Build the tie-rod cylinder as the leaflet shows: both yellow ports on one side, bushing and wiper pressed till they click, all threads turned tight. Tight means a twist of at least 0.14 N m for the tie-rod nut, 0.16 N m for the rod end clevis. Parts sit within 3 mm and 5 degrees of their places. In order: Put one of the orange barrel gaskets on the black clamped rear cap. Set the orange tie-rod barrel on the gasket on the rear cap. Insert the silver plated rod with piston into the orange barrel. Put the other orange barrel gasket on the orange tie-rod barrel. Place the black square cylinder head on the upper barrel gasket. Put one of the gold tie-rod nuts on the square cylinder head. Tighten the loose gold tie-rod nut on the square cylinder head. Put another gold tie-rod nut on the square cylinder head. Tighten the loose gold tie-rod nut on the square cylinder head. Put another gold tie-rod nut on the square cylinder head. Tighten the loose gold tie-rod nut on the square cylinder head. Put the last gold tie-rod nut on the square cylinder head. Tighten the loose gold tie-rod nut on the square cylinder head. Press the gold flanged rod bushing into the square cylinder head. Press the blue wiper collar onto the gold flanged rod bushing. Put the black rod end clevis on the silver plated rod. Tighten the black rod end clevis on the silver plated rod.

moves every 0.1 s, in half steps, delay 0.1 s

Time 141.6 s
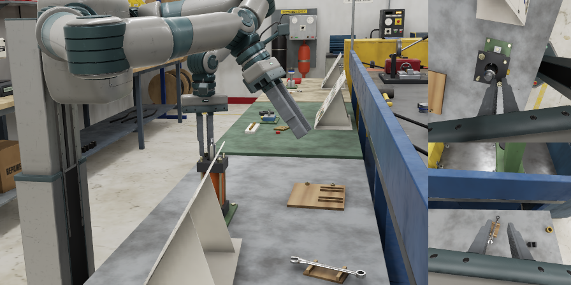C513 R550562519554582480464500407038e453511474 L495598617500600500400500495012e537487676

L497500503500630500500
L497500503500628500500e492476485
L497500503500628500500
L497500503500630500500e492476485
L497500503500630500500
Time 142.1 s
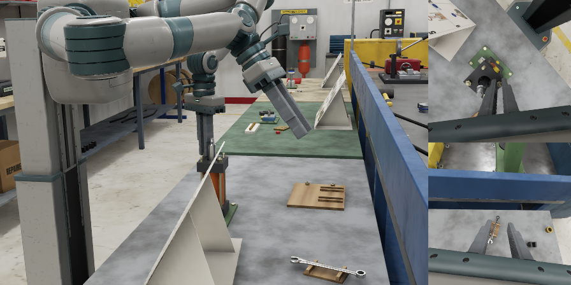C513 R550562519554582480464500407038e453511474 L495598616500600500442500581012e535481672

L497500503500630500500e492478485
L497500503500630500500
L497500503500630500500e490478484
L497500503500628500500
L497500503500628500500
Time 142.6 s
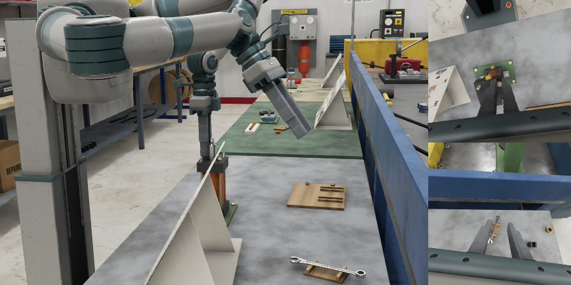C513 R550562519554582480464500407038e453511474 L495598616500600500538500592012e533476669

L497500503500630500500e489480482
L497500503500630500500
L497500503501630498500
L497500503501630498500e489480480
L497500503500630500500
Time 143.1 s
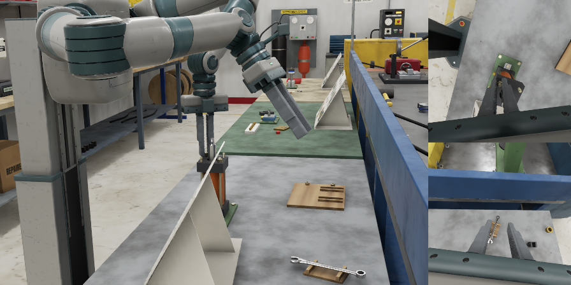C513 R550562519554582480464500407038e453511474 L495598616500600500598500517012e531471666

L497500503500622500500e487478481
L497500503500584500500
L497500503500542500500
hold
hold
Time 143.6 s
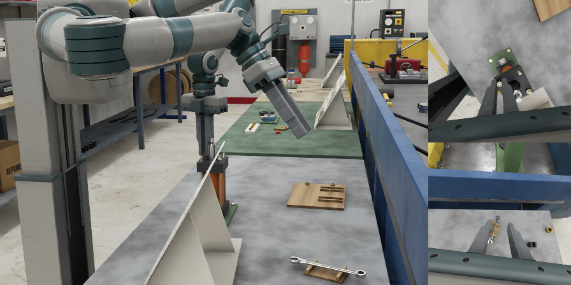C513 R550562519554582480464500407038e453512474 L495598616500600500583500444012e529467662

hold
L497500503500500500510
L497500503500500500506
L499498502500492500500
L499498502498456499500
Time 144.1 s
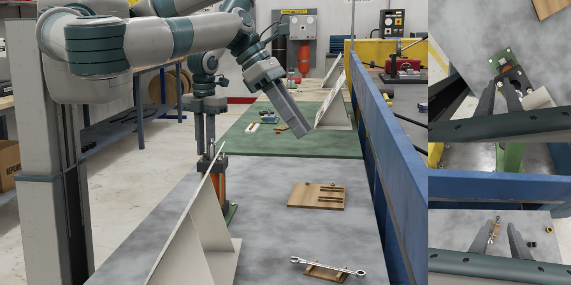C513 R550562519554582480464500407038e453512474 L495598617500600500582500443018e529468662

L499498502498412499500e510514513
L499500504500384500500
L499498504500374500500e511522515
L499498502500372500500
L497498500500370500500e511522515
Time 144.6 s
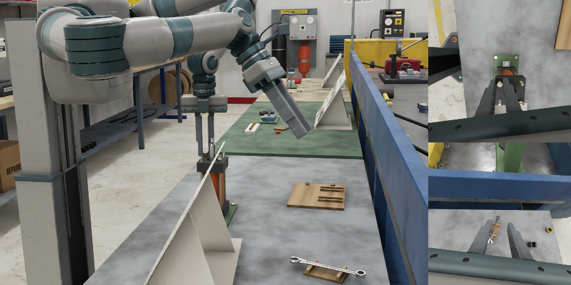C513 R550562519554582480464500407038e453511474 L495598617500600500600500502018e530471665

L497500503500370500500
L499500502500370500500e511522518
L497500503500370500500
L497500503500370500500
L497498503500370500500e511524518
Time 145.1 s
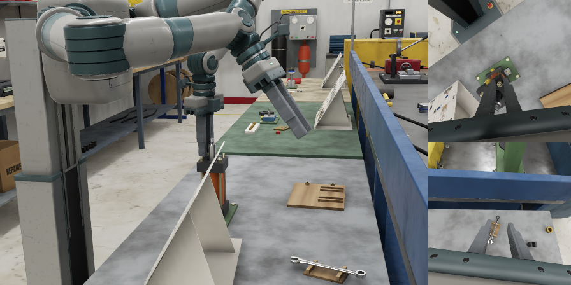C513 R550562519554582480464500407038e453512474 L495598616500600500551500586018e533476668

L499498502500370500500
L499498502498372499500e510522516
L499498502498372499500
L497500503500370500500e508524515
L497500503500370500500
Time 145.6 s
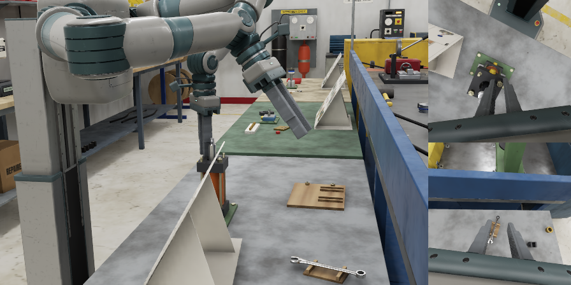C513 R550562519554582480464500407038e453511474 L495598616500600500455500589018e535481672

L497498503500370500500e507524514
L497498503500370500500
L497498503500370500500e508526518
L499500502498370499500
L499500502498372499500e505526512
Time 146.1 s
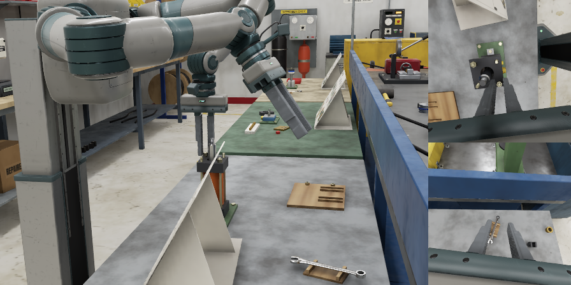C513 R550562519554582480464500407038e453511474 L495598616500600500400500509018e537487675

L499500502500372500500
L499498502500372500500e505522512
L497498503500370500500
L497498503500370500500e505526515
L497500503500378500500
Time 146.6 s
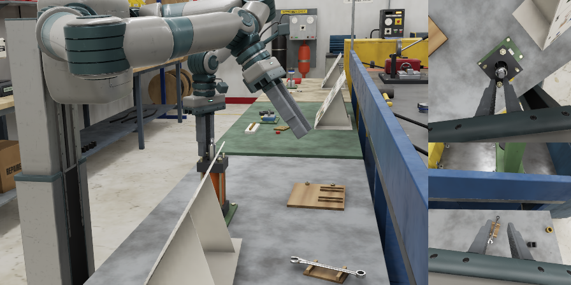C513 R550562519554582480464500407038e453511474 L495598616500600500439500421018e538492678

L499500502501416498500
L499498502501458498500
hold
L497498503498498499482
hold
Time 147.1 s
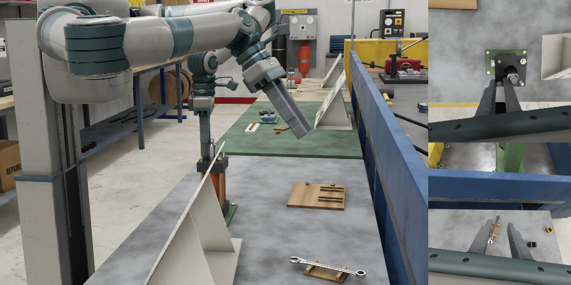C513 R550562519554582480464500407038e453511474 L495598616500600501492501400018e539496680

hold
L497500503500500500500
L497500503500506500500
L497500503500544500500e498488496
L499500502500588500500
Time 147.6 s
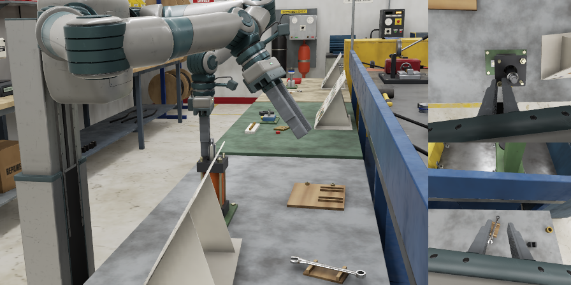C513 R550562519554582480464500407038e453511474 L495598616500600500489500401012e539496680

L497500503500618500500e495474488
L499500502500626500500
L499500502500628500500e496474489
L499500502500628500500
L499500502500630500500e495474488
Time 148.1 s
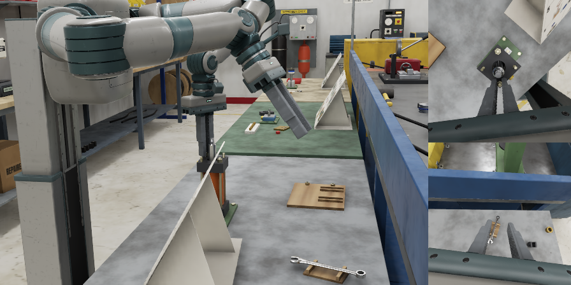C513 R550562519554582480464500407038e453512474 L495598617500600500415500447012e538491677

L497500503500630500500
L497500503500630500500e493474486
L497500503500630500500
L497500503500630500500e492474485
L497500503500630500500
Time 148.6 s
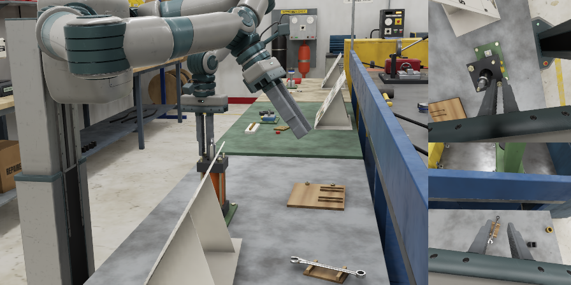C513 R550562519554582480464500407038e453511474 L495598617500600500410500544012e536485674

L497500503500630500500
L497500503500630500500e492478485
L497500503500630500500
L497500503501628498500e490476478
L497500503501628498500
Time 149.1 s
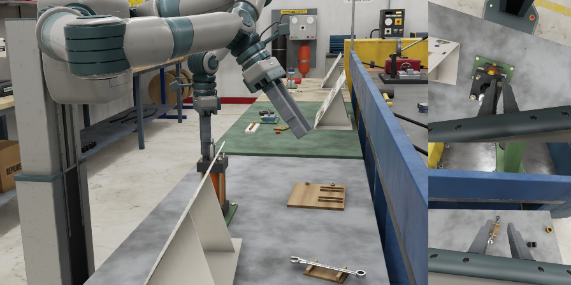C513 R550562519554582480464500407038e453511474 L495598616500600500489500599012e535479671

L497500503500630500500e489478480
L497500503500630500500
L497500503500630500500e489478482
L497500503500630500500
L497500503500630500500e489478482
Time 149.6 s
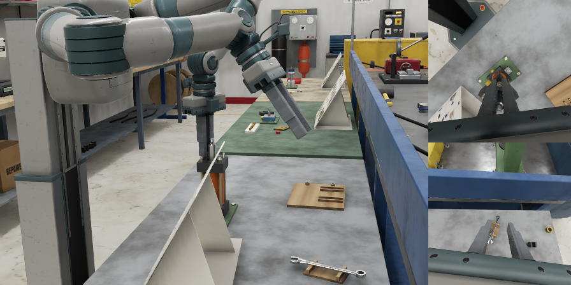C513 R550562519554582480464500407038e453512474 L495598616500600500578500563012e532474667

L497500503500628500500
L497500503500628500500e487478478
L497500503500630500500
L497500503500622500500
L497500503500584500500e492488488
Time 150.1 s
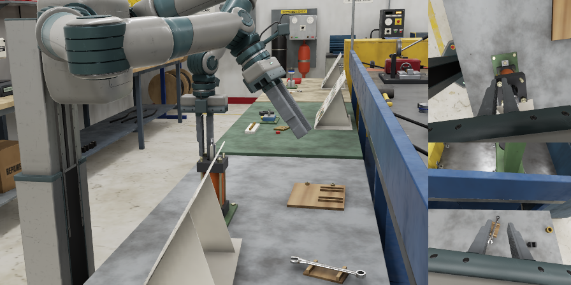C513 R550562519554582480464500407038e453511474 L495598616500600500595500468012e529469663

L497500503500542500500
hold
hold
hold
L497500503500500500510
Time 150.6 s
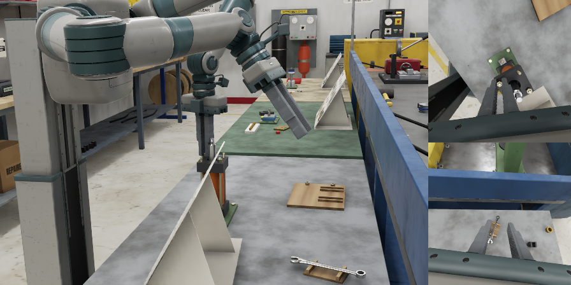C513 R550562519554582480464500407038e453512474 L495598616500600500582500443012e528467662

L497500503500500500506
L499498502500492500500
L499498502500456500500
L499498502500414500500
L497500503500384500500e514522517
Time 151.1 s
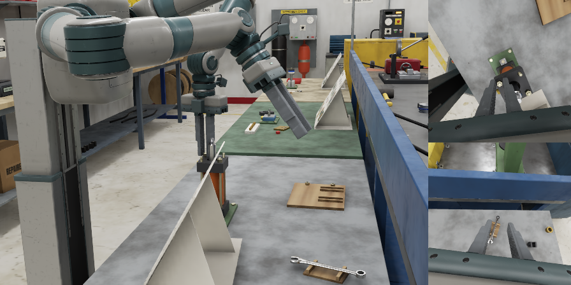C513 R550562519554582480464500407038e453512474 L495598616500600500590500456018e529468662

L499500504498372499500
L500498503498370499500e511522518
L497498503500370500500
L497498503500370500500e511522518
L499498502500370500500
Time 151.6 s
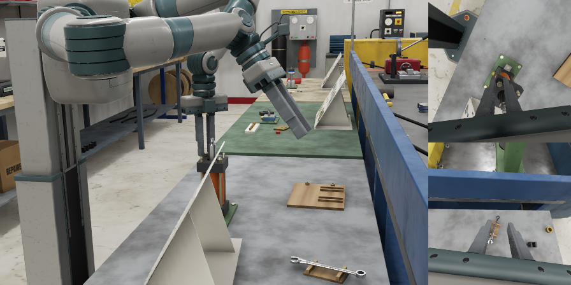C513 R550562519554582480464500407038e453512474 L495598617500600500586500551018e531473666

L499500502500372500500e513524519
L497500503500372500500
L497500503500370500500e511524518
L497500503500370500500
L499498502498370499500e510524516
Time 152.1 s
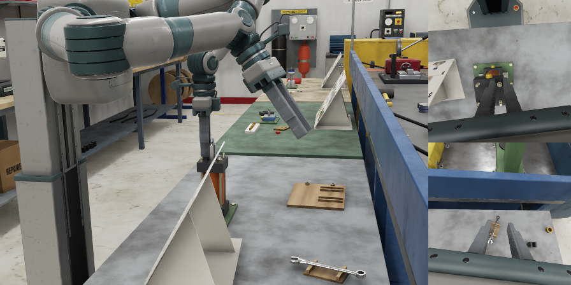C513 R550562519554582480464500407038e453511474 L495598617500600500503500600018e534478670

L499498502498372499500
L497498503500370500500e508524515
L497500503500370500500
L499498502500370500500e507524514
L497500503500372500500
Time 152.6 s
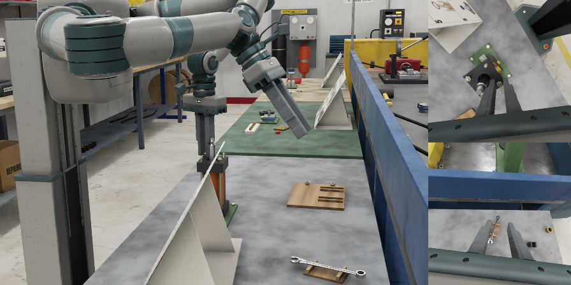C513 R550562519554582480464500407038e453511474 L495598616500600500417500556018e536483673

L499498502498370499500e507524517
L497500503498370499500
L497500503500370500500e505526512
L499498502500372500500
L499498502500372500500
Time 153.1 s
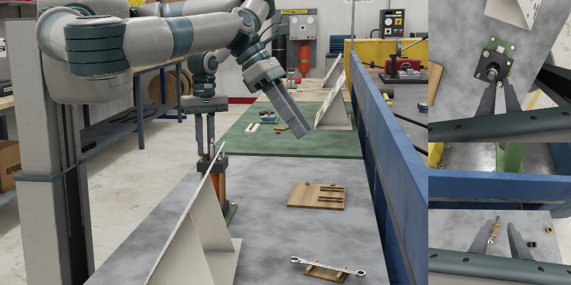C513 R550562519554582480464500407038e453511474 L495598617500600500408500460018e537489677

L499500502500370500500e504528511
L499500502500370500500
L497498503500378500500
L497498503501416498500
L497498503501458498500
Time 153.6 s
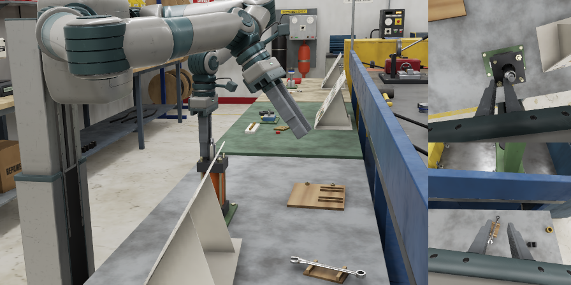C513 R550562519554582480464500407038e453511474 L495598616499600500481500402018e539495680

hold
L499498502498498499482
hold
hold
hold
L499498502500508500500
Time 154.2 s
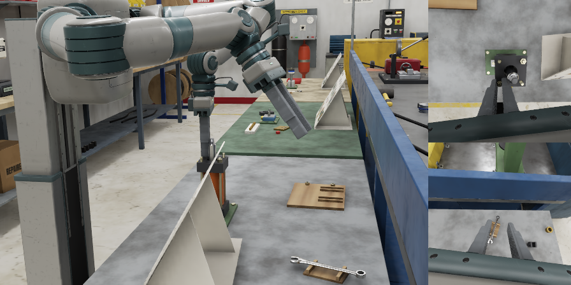C513 R550562519554582480464500407038e453511474 L495598616500600500492500400012e539497680

L499500502500544500500e500488497
L499500502500586500500
L499500502500616500500e496472489
L499500502500628500500
L499500502500630500500e496470489
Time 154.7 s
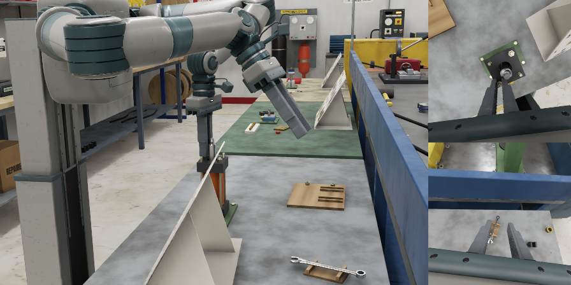C513 R550562519554582480464500407038e453511474 L495598617500600500443500418012e538494679

L499500502500630500500
L499500502500630500500e495472488
L499500502500630500500
L497500503500630500500e493474486
L497500503500630500500
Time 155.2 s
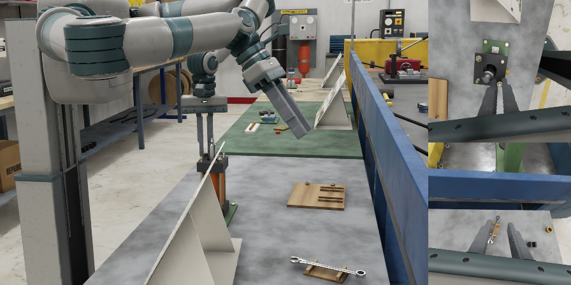C513 R550562519554582480464500407038e453512474 L495598617500600500400500505012e537488675

L497500503500630500500e493474486
L497500503500628500500
L497500503500630500500e493474486
L497500503500630500500
L497500503500630500500e492474485
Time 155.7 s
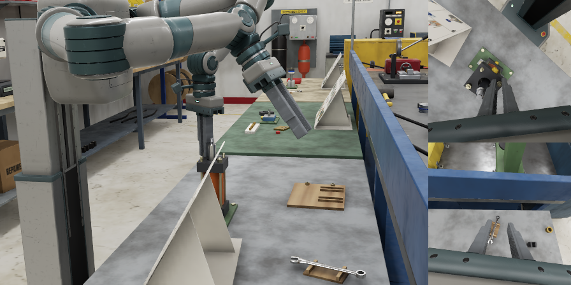C513 R550562519554582480464500407038e453512474 L495598617500600500451500587012e535482672

L497500503500630500500
L497500503500630500500e490476484
L497500503500630500500
L497500503500630500500e489478480
L497500503500630500500
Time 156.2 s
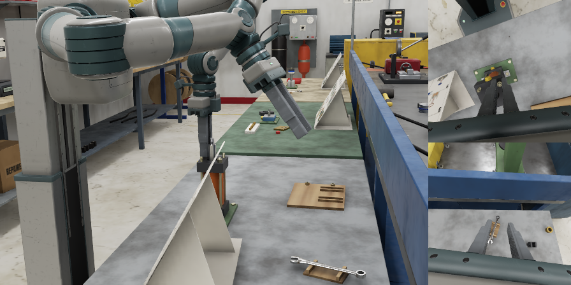C513 R550562519554582480464500407038e453512474 L495598616500600500548500588012e533476669

L497500503500630500500e489478480
L497500503500628500500
L497500503500628500500
L497500503500630500500e487480481
L497500503500630500500
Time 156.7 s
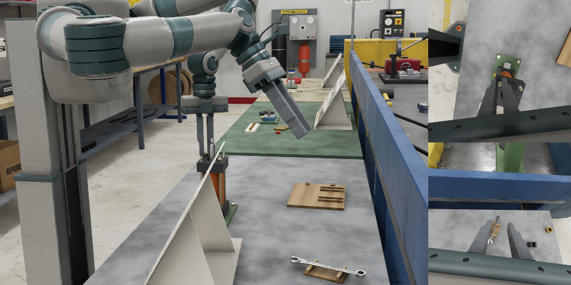C513 R550562519554582480464500407038e453511474 L495599616500600500600500507012e531471665

L497500503500622500500e486478480
L497500503498584499500
L497498503498542499500
hold
hold
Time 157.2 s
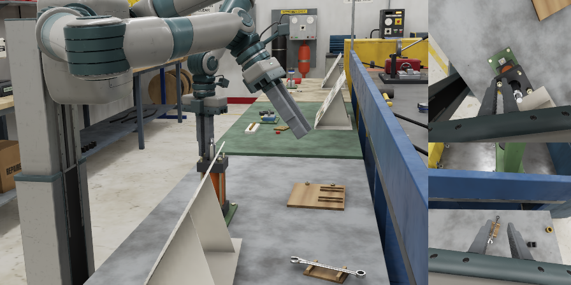C513 R550562519554582480464500407038e453512474 L495599616500600500582500443012e528467662

hold
L497498503500500500510
L497498503500500500506
L499498502500494500500
L499500502500456500500
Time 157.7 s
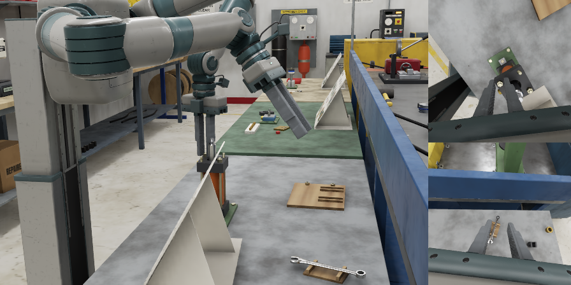C513 R550562519554582480464500407038e453512474 L495598617500600500582500442018e528467662

L499500502500412500500e511516512
L499500502500382500500
L499498504501374498500
L499498504500372500500e513524519
L497498503500370500500
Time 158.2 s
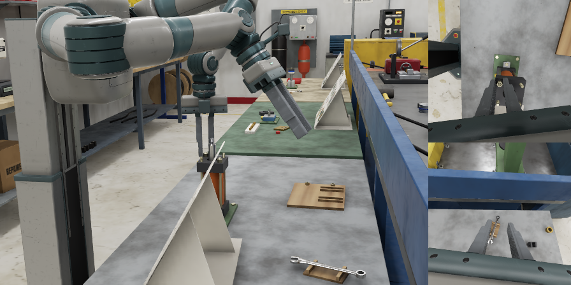C513 R550562519554582480464500407038e453511474 L495598617500600500599500511018e530471664

L499500502500370500500
L499500502500370500500e511524518
L499500502500370500500
L497500503500370500500
L497498503500372500500e510524516
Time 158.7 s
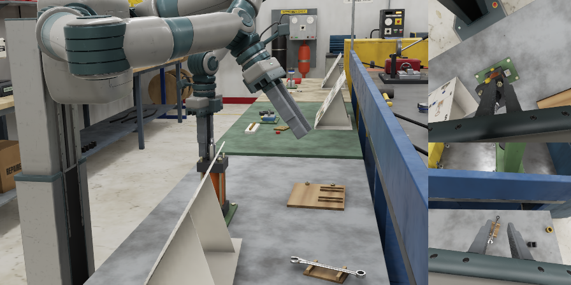C513 R550562519554582480464500407038e453511474 L495599616500600500543500590018e533476668

L497498503500372500500
L497498503500370500500
L499500502500370500500e508526515
L499500502500370500500
L499498502498370499500
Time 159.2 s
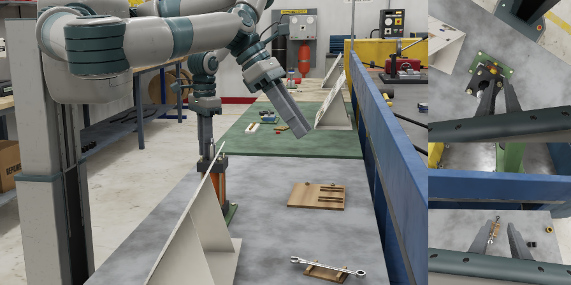C513 R550562519554582480464500407038e453511474 L495599617499600500447500585018e535481672

L497498503498370499500e508526518
L497500503500372500500
L497500503500372500500e505524510
L499498502500370500500
L499498502500370500500
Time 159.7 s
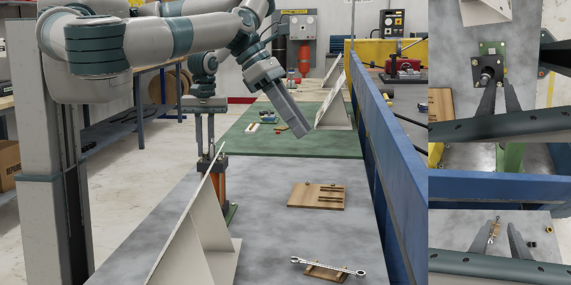C513 R550562519554582480464500407038e453511474 L495599616500600500400500501018e537487675

L499498502500370500500e507526517
L497500503500370500500
L497498503501370498500
L497498503500372500500e504530514
L499500502500378500500
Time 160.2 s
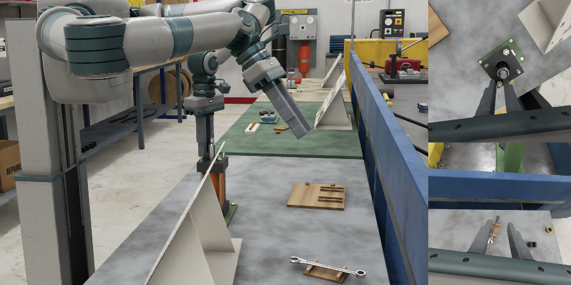C513 R550562519554582480464500407038e453511474 L495598616500600500446500416018e538493679

L499500502500416500500
L497500503500458500500
hold
L497498503500498500482
hold
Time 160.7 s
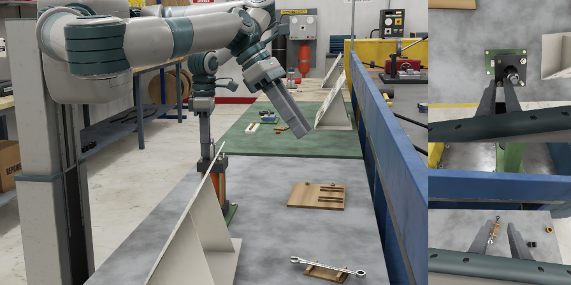C513 R550562519554582480464500407038e453511474 L495599617499600500491500400018e539497681

hold
hold
L499498502500508500500
L499498502498544499500e497486492
L499498502498586499500
L499498502500616500500e495472485
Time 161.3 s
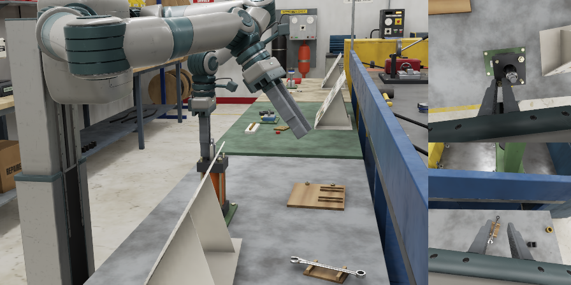C513 R550562519554582480464500407038e453512474 L495599617500600500476500403012e539497680

L499498502500628500500
L499498502498630499500e493470483
L499498502498630499500
L499498502498630499500
L499498502498630499500e493474486
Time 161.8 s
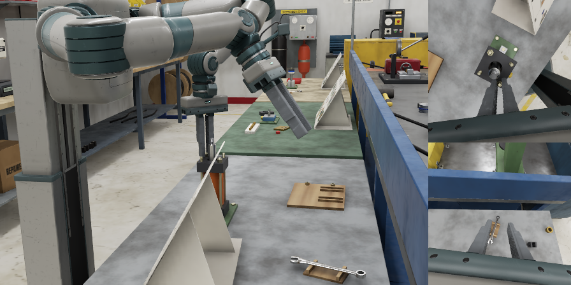C513 R550562519554582480464500407038e453511474 L495599617500600500406500467012e538490677

L499498502500630500500
L499498502500630500500e493472486
L499498502500628500500
L496498502500628500500e493474486
L496498502500630500500
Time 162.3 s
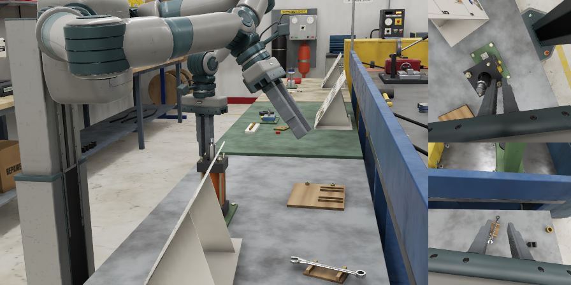C513 R550562519554582480464500407038e453512474 L495599617500600500421500562012e536485674

L496498502500630500500e492472485
L496498502500630500500
L496498502500630500500e490474484
L496498502500630500500
L497498503500630500500e489474482
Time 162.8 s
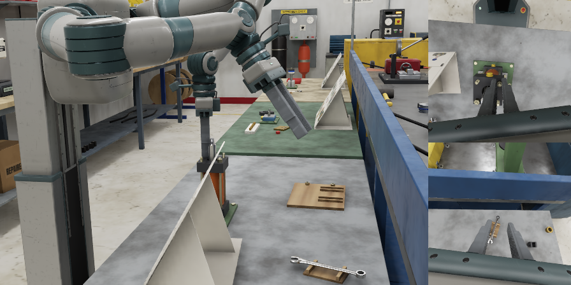C513 R550562519554582480464500407038e453512474 L495599616500600500510500599012e534479670

L497498503500630500500
L497498503500630500500e489476482
L497498503500630500500
L497498503500630500500e487476481
L497498503500632500500
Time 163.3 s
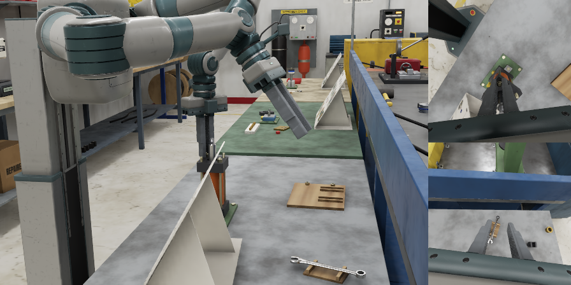C513 R550562519554582480464500407038e453511474 L495599616500600500589500545012e532473666

L497498503500632500500e486476480
L497498503500632500500
L497498503500624500500e486478480
L497498503498588499500
L497498503498546499500
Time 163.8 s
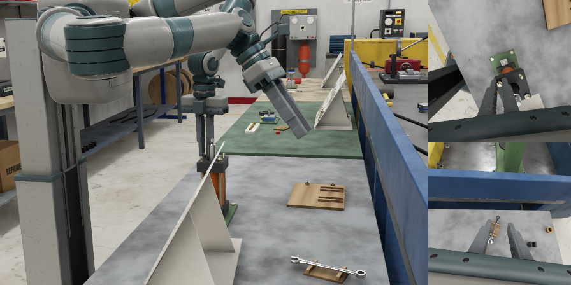C513 R550562519554582480464500407038e453511474 L495599616499600500588501453013e529468662

hold
L497498503500506500500
hold
hold
L497498503500502500510
L497498503500502500506
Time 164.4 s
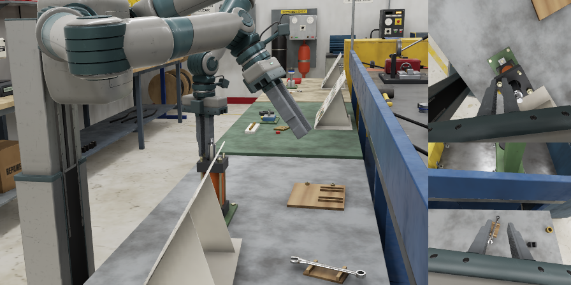C513 R550562519554582480464500407038e453512474 L495599616500600500582500443013e528467661

hold
hold
hold
hold
L499472502500488500500
L497442503500476500500
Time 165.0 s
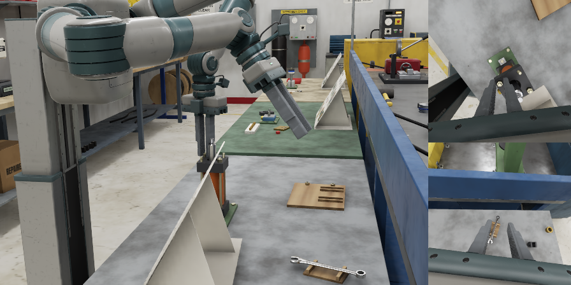C513 R550562519554582480464500407038e453512474 L495599616500600500581500442019e528467661

L497414503500464500500e477432533
L499406504500460500500e476430543
L509414511500466500500e492458564
L524430521500474500500e509488584
L554458539502464501500e531528611
